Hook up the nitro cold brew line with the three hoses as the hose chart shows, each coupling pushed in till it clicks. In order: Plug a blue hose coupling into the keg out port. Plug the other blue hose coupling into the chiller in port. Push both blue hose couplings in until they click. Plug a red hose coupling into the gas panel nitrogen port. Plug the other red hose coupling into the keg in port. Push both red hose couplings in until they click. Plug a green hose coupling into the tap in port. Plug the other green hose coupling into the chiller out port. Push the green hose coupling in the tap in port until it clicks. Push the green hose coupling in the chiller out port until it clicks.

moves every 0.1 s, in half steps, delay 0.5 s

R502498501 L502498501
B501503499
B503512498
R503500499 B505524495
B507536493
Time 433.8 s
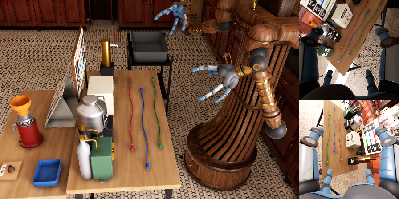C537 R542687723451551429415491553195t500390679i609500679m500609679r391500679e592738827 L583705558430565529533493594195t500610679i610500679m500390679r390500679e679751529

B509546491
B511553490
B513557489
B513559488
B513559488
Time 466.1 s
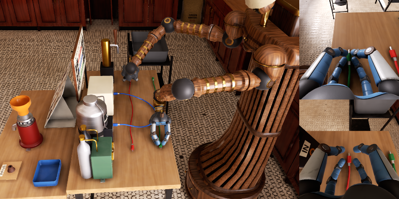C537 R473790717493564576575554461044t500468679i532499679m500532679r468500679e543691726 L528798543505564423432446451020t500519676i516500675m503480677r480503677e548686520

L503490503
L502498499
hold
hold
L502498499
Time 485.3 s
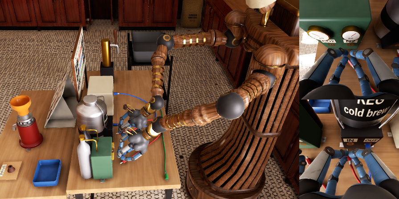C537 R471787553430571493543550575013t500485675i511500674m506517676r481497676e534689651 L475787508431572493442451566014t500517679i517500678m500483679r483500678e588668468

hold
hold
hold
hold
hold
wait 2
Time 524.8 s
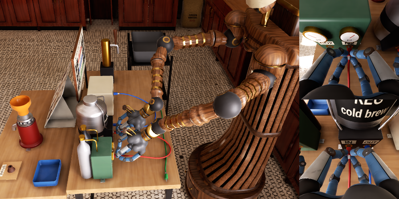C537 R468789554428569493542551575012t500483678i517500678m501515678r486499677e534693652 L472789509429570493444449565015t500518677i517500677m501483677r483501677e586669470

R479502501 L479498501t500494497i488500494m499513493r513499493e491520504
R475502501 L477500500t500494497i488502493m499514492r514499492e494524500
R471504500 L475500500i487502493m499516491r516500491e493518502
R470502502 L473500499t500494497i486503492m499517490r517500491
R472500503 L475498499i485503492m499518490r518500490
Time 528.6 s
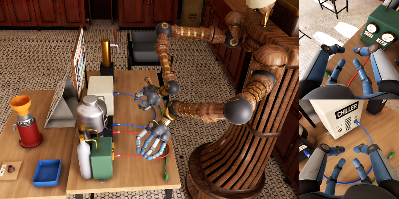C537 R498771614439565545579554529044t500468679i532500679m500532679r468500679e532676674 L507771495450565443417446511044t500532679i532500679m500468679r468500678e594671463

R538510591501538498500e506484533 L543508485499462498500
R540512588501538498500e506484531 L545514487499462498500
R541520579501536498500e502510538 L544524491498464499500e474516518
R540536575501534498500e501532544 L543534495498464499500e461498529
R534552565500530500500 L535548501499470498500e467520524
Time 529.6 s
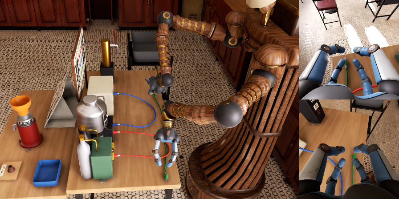C537 R520779662479564573580554475044t500468679i532500679m500532679r468500679e534672694 L532779486496564423428445458044t500532679i532500679m500468679r468500678e585679468

L501500502
hold
R501500502 L501498502
hold
hold
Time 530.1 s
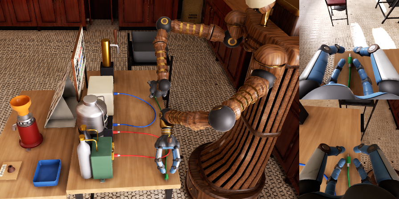C537 R523790667486564576578554469044t500468679i532500679m500532679r468500679e533679695 L535790486503564423431446452044t500532679i532500679m500468679r468500678e583686469

hold
hold
R501500502
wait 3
R501512498498504499500 L498502506
R499526496498508499500 L496508507500502500500
R499534498 L497518505
R501534502 L499526504500502500500
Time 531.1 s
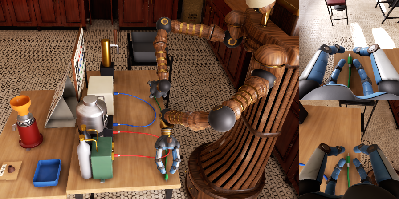C537 R522790667486564576578554469044t500468679i532500679m500532679r468500679e533679695 L535790486503564423431446452044t500532679i532500679m500468679r468500678e583686469

R501526502499500502500 L501526502
R502520501t500502500i497500500m500497500r503500500e497512487 L502518501t500496500i497500500m500503500r502500500
R503514503t500508500i492500500m498493501r506501501e498506491 L501510502t500491500i491500500m500508500r508500500
R503512505t500511500i488500500m496490501r509503501 L501506502t500487500i487500500m500512500r511500500
Rt500511500i488500500m496491501r509504501 Lt500494500i488500500m500512500r512500500
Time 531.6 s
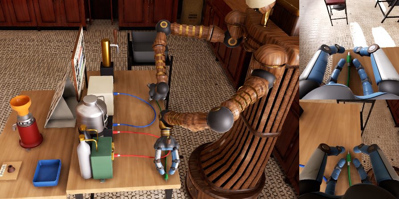C537 R522797666489564576577554466044t500468679i532500679m500532679r468500679e532685694 L534794487503564423430446453044t500532679i532500679m500468679r468500678e582689471

R501506504t500502499i495500498m496498499r503504499 Lt500494499i493500499m500506499r505500500
Rt500502497i494500495m496496496r505504496 L501496502t500497499i497500498m499503498r503499498
Rt500503496i493500494m496493494r507504494 Lt500495497i495500496m499507495r506499495
R503500505r507504496 L502494501t500494496i492500494m499511493r511499493
R501494502t500502499m495494497 L501488502
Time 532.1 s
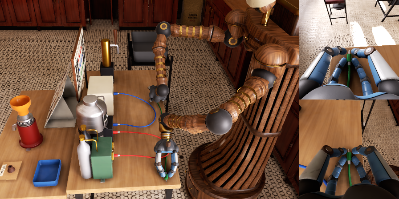C537 R522799666488565575577554466021t500479679i522500679m504520679r480496678e532686693 L534798487502564423430446453024t500521679i521500680m501477680r476501680e581692471

R503474497i499500500 L502472509t500496498i495500497m497510495
R505456489 L502456515i497500499
R504446485 L504446518t500499500
R504446485 L502446517t500504502i505501503m496500500r500495500
R502464492 L501464513t500503502i504501503m496502500r502495500
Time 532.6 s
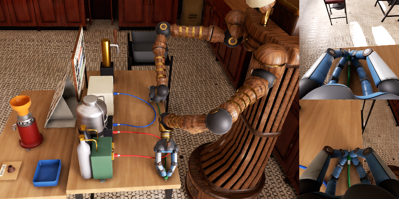C537 R522799666488565576577554466016t500483675i513500673m505518676r482495676e532686693 L534797487502564423430446453012t500513675i512500674m504481677r481504676e582691471

R501484496 L502484509t500499500i499500500m496507497r506495498
R502496501 L501494504t500496498i495500497m498508496r508498496
Lt500496498i494500497m500506497r506500497
Lt500504503i505500504m500494504r494500504
Lt500505503i506500504m500493504r493500504
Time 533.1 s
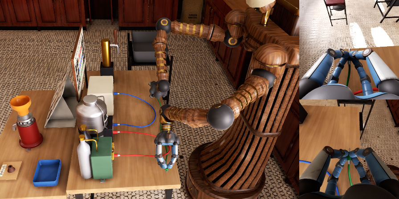C537 R523787662488565575577554466016t500483675i513500674m504519676r482495676e532679693 L534785491502565424430446453013t500515677i514500676m502482677r481502677e582684471

Lt500500501i501500500m500499500r499500501
Lt500501501i502500501m500497502r498500502
Lt500498499i497500499m500502499r502500499
Lt500502501i503500502m500497502r498500502
Li502500501m500500501r501500501
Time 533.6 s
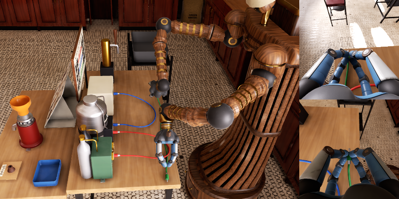C537 R523787662488564576577554466016t500483675i513500674m504519676r482495676e532679693 L534784491502564423430446453013t500516678i515500678m500483677r482500677e582684471

hold
hold
hold
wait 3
L502504499t500503500i503500500m500498500r498500500
L502512494t500509500i508500500m500492500r492500500
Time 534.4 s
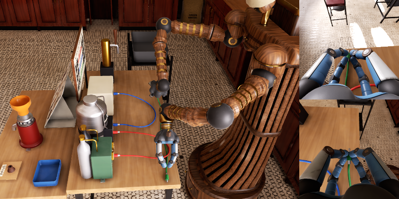C537 R523787662488564576577554466016t500483675i513500674m504519676r482495676e532679693 L534784491502564423430446453015t500517679i517500679m500482679r482500679e582684471

L502518492t500514500i513500500m500487500r487500500
L503518490i512500500m500488500r488500500
L502516492i508500501
L501512496
L502506499
L502502501
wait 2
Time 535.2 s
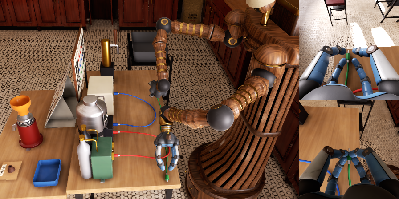C537 R523787662488564576577554466016t500483675i513500674m504519676r482495676e532679693 L534789488502564423430446453041t500531679i530500678m500470679r470500679e582687470

hold
hold
hold
L505500497500502500500
L506504491e500494500
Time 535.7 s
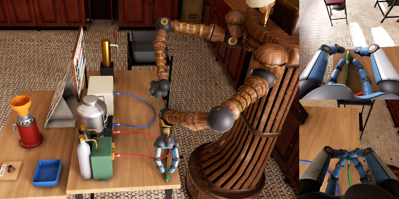C537 R523787662488564576577554466016t500483675i513500674m504519676r482495676e532679693 L534790488502564423430446453044t500532679i532500679m500468679r468500679e582688470

L507504489500502500500e500494500
L506504493500504500500e502504499
Re500496494 L502514499e500514500
L502522501e493518504
L502522501
L503520503t500497500i497500500m500502500r503500500
L501510502t500491500i491500500m500508500r508500500
L501504502t500488500i487500500m500512500r512500500
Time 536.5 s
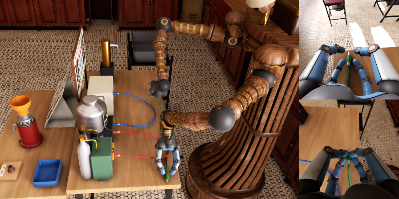C537 R523787662488564576577554466016t500483675i513500674m504519676r482495676e533679692 L535792486500564424429446454044t500532679i532500679m500468679r468500679e584688469

Lt500489500i488500500m500512500r511500500
Lt500498498i495500497m500504498r504500498
Lt500498497i495500495m499506495r507499495
Lt500497496i493500494m499509493r510498493
L501496502r509498495
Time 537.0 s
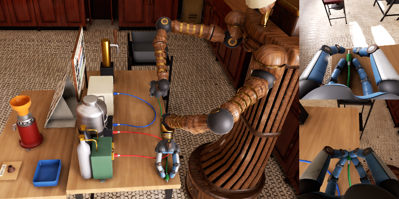C537 R523787662488564576577554466016t500483675i513500674m504519676r482495676e533678692 L535797485500564423429446454033t500526679i527500680m500473679r473500679e583691470

L501488502
L502472509t500499500i499500500
L502456515
L503446519m496506497
L503446519
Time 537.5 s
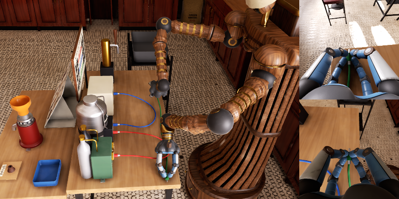C537 R523787662488564576577554466016t500483675i513500674m504519676r482495676e533678692 L535798485500564424429446454018t500517675i514500674m503480677r481503676e583691470

L501462513
L501482504
L501494502
hold
hold
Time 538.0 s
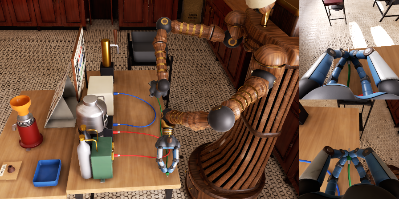C537 R523787662488564576577554466016t500483675i513500674m504519676r482495676e533678692 L535788489500565424429446455016t500515675i512500674m504480676r482504676e583684470

hold
hold
hold
R507496506501492498500 L512498503500508500500
R514492510501482498500 L521496506502516501500
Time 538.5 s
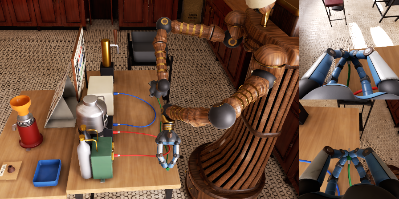C537 R523787662488564576577554466016t500483675i513500674m504519676r482495676e533678692 L535784489500564424429446454016t500515675i512500674m504480676r482504676e583683470

R522488516501474498500 L530492512502526501500
R526486519499466496500 L536488520502532501500
R525486523502464494500m496493497 L537490531502534501500
R522488525503464497500e506470510 L532490536500536500500
R518488526505464497500e505468503 L528492543500536500500
R515486527505464497500 L523490552498534501500
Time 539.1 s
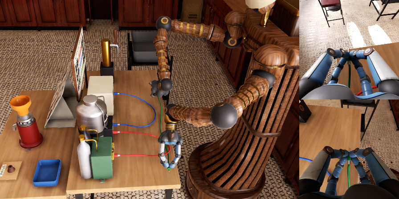C537 R525786664480564574581553476016t500483675i513500674m504519676r482495676e533676694 L538784491491565425424447463016t500515675i512500674m504480676r482504676e586680468

R512486532507464498500 L514488562495534503500
R506488539508464500500 L505488574495534503500
R497488543508464500500e512474526 L495488586493534504500
R490488543506466500500e518490557 L485488595493534504500
R480490542506468502500e522502579 L475490599495532505500
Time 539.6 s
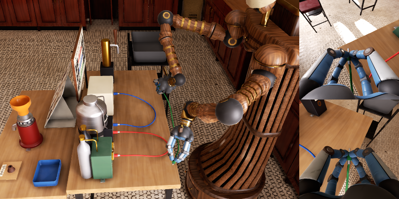C537 R529782670457563565586550508016t500483675i513500674m504519677r482495676e535667697 L545782502466565432416446490016t500515675i512500674m503480676r482504676e587675468

R474494543506470502500e526500580 L469492599497528503500
R468494541504472501500e535498586 L461494597497526503500
R464494540504474501500e542502596 L455494596497524503500
R458496540504476501500e548502598 L454496593499524502500
R454498541502476501500e557504596 L450498592502522501500
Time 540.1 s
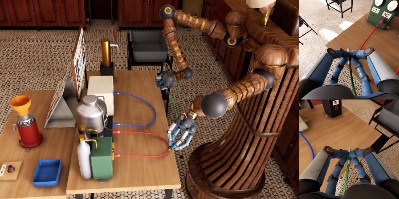C537 R526779680438559552578548539016t500483675i513500674m504519677r482495676e539663709 L541779526443560443420443520016t500515675i512500674m503480676r482504676e571677482

R452498541500478500500e565504598 L447498589502520501500
R450500540500480500500e568510595 L447498589502520501500
R450500538502480501500e567512589 L447498587502520501500
R448500538500480500500e571520581 L445500587502520499500
R448500538500482500500e571524575 L443502586503518497500
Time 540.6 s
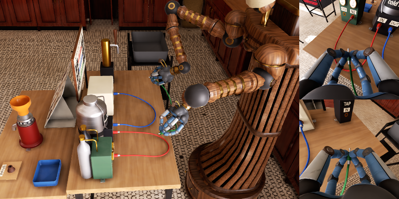C537 R515778691427557538567546559016t500483675i513500674m504519677r483495676e550662734 L528778552431557456428442539016t500515675i512500674m503480676r482504676e558678500

R448502538501482498500e570528569 L443502586503518497500
R446502537501482496500e568532562 L444504584503518497500
R447502535499484498500e559528551 L442504584503516497500
R445504535499484498500e538510529 L441506581503516495500
R443506536501484496500e518492511 L441506581504516493500
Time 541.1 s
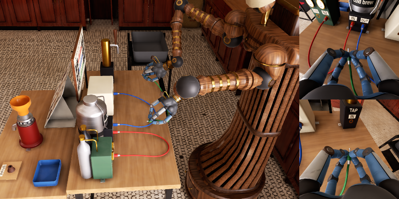C537 R500779701422557526556544570016t500483675i513500674m504519677r483495676e568666757 L511778578425559469435443550016t500515675i512500674m503480676r482504676e551678515

R441506536502486494500 L437508580504516493500
R437506535500488494500e502498501 L433508577502516492500
R431510531500488494500e498514501 L429512570503514490500
R428512530500490492500e480506488 L425512565505512489500
R426512521500492492500 L422512549505510489500
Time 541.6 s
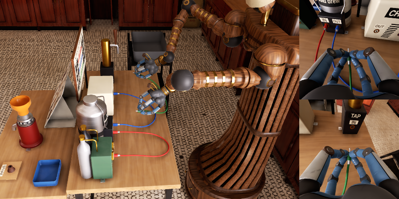C537 R485781710422560515546541579016t500483675i513500674m504519677r483495676e581670767 L494781602425563481440445558016t500515675i512500674m503480676r482504676e546679529

R428512512500494492500 L425514532503508488500
R441508505500498492500 L441510513503506488500
R459504499502500494500e464506472 L460506502504504493500
R480500497e486520492 L480502497503502497500
R496500499e496520501 L495498497
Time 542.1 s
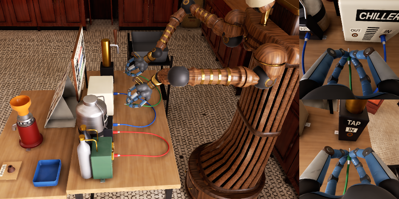C537 R465785719425566508541537584016t500483675i513500674m504519677r483495676e577669764 L474785622429570490442450564016t500515675i512500674m503480676r482504676e544682541

R500496500500500500500e496512499 L501496498
hold
hold
hold
hold
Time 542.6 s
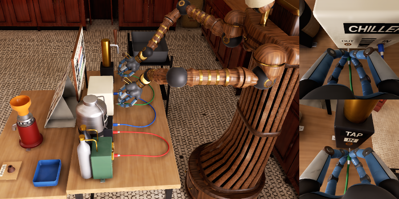C537 R455788719428569508542534584016t500483675i513500674m504519677r483495676e571670760 L464787624434575493440453565016t500515675i512500674m503480676r482504676e543684543

hold
L503498497e500496508
R505496497 L502498494e498498506
hold
hold
R503502497
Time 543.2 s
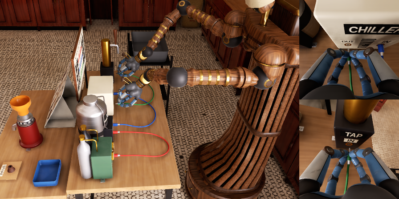C537 R455788719428569507542534584016t500483675i513500674m504519677r483495676e571670760 L464787624434574493441453565016t500515675i512500674m503480676r482504676e543684543

hold
hold
hold
hold
L502498499
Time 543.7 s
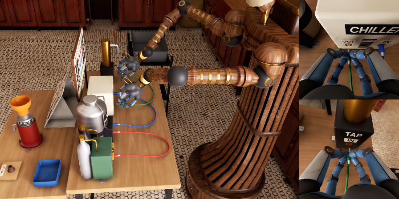C537 R455788719428569507542534584016t500483675i513500674m504519677r483495676e571670760 L464787623434574493440453565016t500515675i512500674m503480676r482504676e543684543

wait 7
R496498499501496498500 L498498493500508500500
R490498497501494496500 L494498490499516502500
R486496496501494498500 L491498489499514502500
R486496496 L490498491500510500500
R490498499 L491496495
R492498498 L492496498
R492496498 L494498498
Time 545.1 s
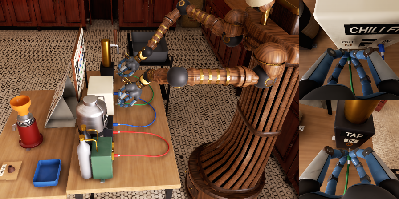C537 R454788719429570506540533585016t500483675i513500674m504519677r483495676e569669759 L463787623433574497445453569016t500515675i512500674m503480676r482504676e544683540

R494496498 L494498498
L497498497
R499496498
hold
L499498498
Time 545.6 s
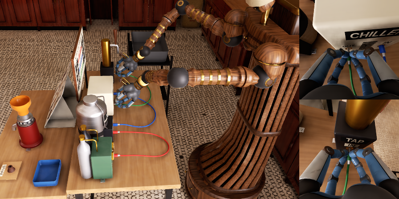C537 R450788718429570505539534586016t500483675i513500674m504519677r483495676e567669757 L460787622433574499448453571016t500515675i512500674m503480676r482504676e544683539

hold
L501498498
hold
hold
hold
hold
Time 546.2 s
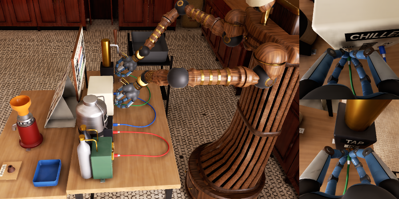C537 R450788718429570505539533586016t500483675i513500674m504519677r482495676e567668756 L459787622433574500448453571016t500515675i512500674m503480676r482504676e544683539

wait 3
R496498499t500502499i497500498m496490494r509505495 L497498497t500498499i497500498m497509496r508496496
R494498498t500508496i489500493m496481489r517505490 L495498497t500492495i489500493m497518490r517496490
R490496497500498500500t500510494i485500490m496477486r521505486 L490498497t500489494i485500490m497522487r521496487
R486496496t500508495 L486498496t500491495r521495487
R486498496500500500500t500500499i494499496m496486492r514506492 L488500497t500497499i494501497m497513493r513494493
Rt500499501i496499498m496488493r512507494 L489498495t500504502i503502502m496505498r505494498
R495500497t500505497i488499493m496480487r521507488 L491498495t500510505i511501506m496497502r497494502
Rr521507487 Lm497497502r497495502
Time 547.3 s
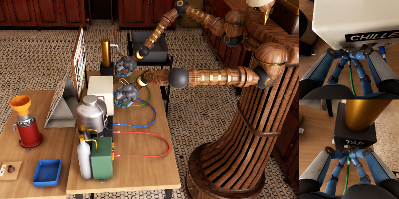C537 R449787718429570504539533586009t500489672i510501672m504517675r483494675e566668756 L458787622433574500448453571008t500511673i509499671m503483675r484506675e544683539

Lt500502501i504501502m498503499r502496499
Lt500493496i493501496m498515492r514497492
Lt500486492i483502489m498524485r523497486
L495500497t500488493i485502490
Lt500492495
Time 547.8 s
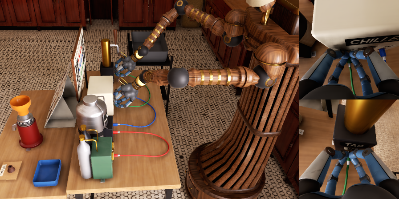C537 R448787718429571504539533586007t500489672i510501671m504516675r483493675e566668755 L457787622433574500448453571017t500516676i511498673m502480677r482503676e544683540

L493498496i489502493
Rt500502498i492498495m496484490r517507490 L491498495r520494487
Rt500498501i497498499m496490494r511507494 L491498495
Rt500494503i504498502m496496498r505507498 L491500495
Rt500490506i511499506m496504502r497507502 L493500496t500498499i497503498m497514492r513494492
